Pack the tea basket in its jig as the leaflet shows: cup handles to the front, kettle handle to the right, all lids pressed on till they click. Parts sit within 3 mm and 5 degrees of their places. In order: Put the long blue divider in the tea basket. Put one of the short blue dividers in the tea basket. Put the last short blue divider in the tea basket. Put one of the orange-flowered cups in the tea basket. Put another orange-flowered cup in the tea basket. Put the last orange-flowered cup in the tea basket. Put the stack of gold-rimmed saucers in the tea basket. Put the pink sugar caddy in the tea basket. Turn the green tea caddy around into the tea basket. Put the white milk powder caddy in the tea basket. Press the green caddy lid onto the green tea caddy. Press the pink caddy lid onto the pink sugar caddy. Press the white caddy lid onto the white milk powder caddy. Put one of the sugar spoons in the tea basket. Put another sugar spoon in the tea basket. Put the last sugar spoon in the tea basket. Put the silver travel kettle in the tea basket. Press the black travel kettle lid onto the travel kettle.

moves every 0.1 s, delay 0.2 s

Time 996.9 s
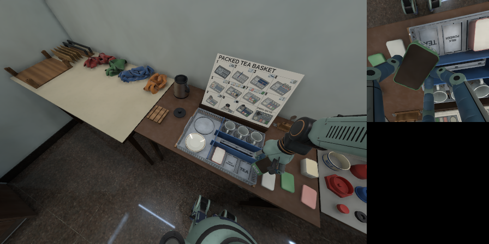C558 R586639286500600500452500588037t500442648i509507648m492507647e560509236 E528558

R480524496500466500500
R482530496500471500500
R489528498500482500500
R496521499500493501500
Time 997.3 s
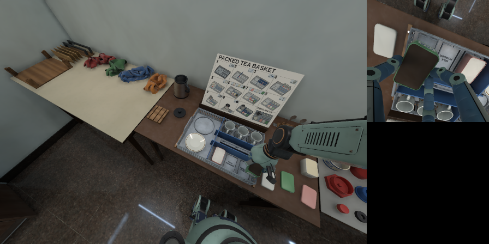C558 R577648284500600500415500553037t500442648i509507648m492507647e561512241 E528558

R499512500
R500503500500500500500
hold
hold
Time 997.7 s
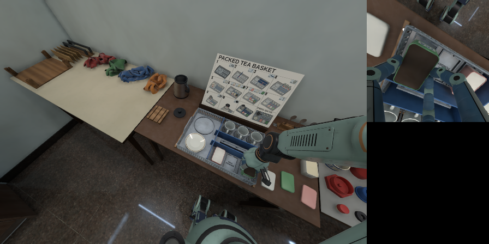C558 R576654284499600499412500548037t500442648i509507648m492507647e562514246 E528558

R500506500
R500513500500500501500
R500516499500500502500
R500516500
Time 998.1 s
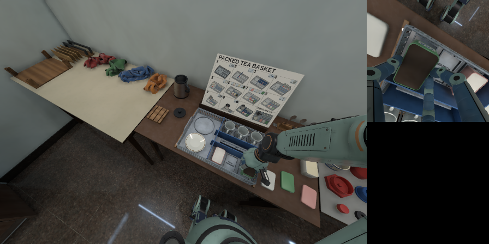C558 R576657284499600499412499548037t500442648i509507648m492507647e563516249 E528558

R500514500
R500511500
R500505500
hold
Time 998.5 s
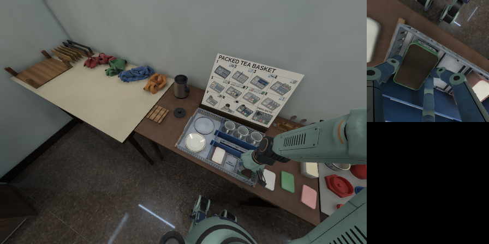C558 R576663284498600499412498548037t500442648i509507648m492507647e566519254 E528558

hold
Rt500501500i503501500m497501500
Rt500501500
Rt500501500i503501500m497501500
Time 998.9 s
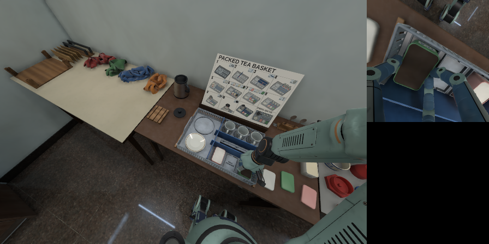C558 R576663284498600500412498548038t500442648i509508648m492508647e566519255 E528558

Ri503501500m497500500
Ri503500500m497500500
Ri503500500m496500500
R500501500i503501500
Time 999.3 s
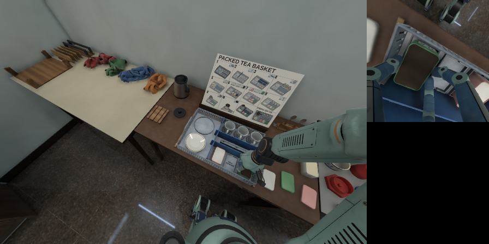C558 R576663284498600499412499548043t500442648i512509647m489509647e566519255 E528558

Ri503502500m496500500
Ri503502500m497501500
Ri504502501
Rt500501500i503502501m498502500
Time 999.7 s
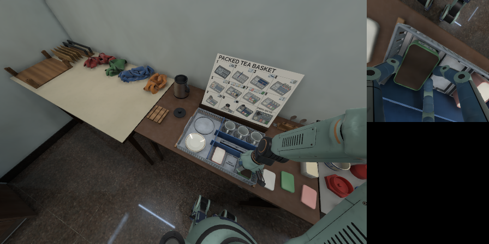C558 R576663284498600499412499548047t500442648i515511647m485510647e566519255 E528558

Rm497503500
R500499500i501501500
R500491500m497502500
R501481500
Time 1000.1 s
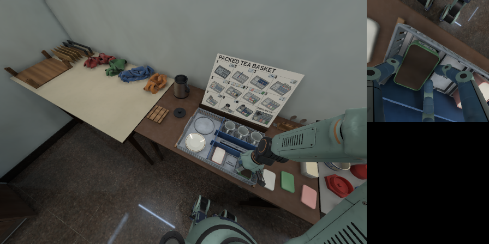C558 R576663284498600499412499548052t500442648i518513648m482512647e566519254 E528558

R508470500
R519465500500499500500i501500500
R534471501i502500499
R544482502i503500499m499499499
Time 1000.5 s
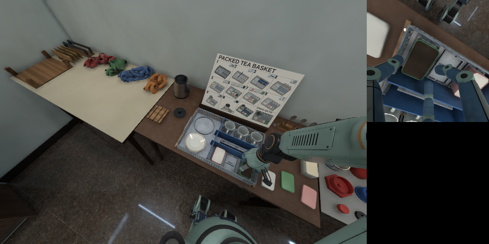C558 R580651284498600500412498547053t500443648i518513648m480513647e563513244 E528558

R550490502t500499500
R552495502500499499500
R551499502m499500500
R551500502
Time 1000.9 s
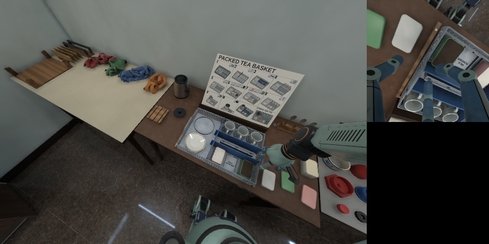C558 R601646284498600500411498546055t500442648i521513647m480512646e569514243 E528558

R552501502
R552501502500499498500
R551501501
R551501501
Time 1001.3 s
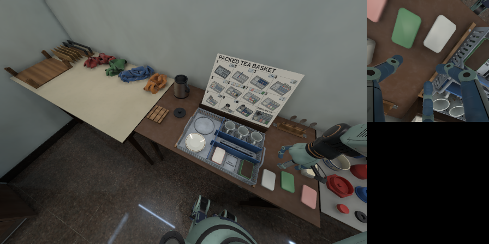C558 R623646285498600500411498545055t500442648i521513647m479513646e580519246 E528558

R552502502
R551503503500499499500
R547508502
R541513501
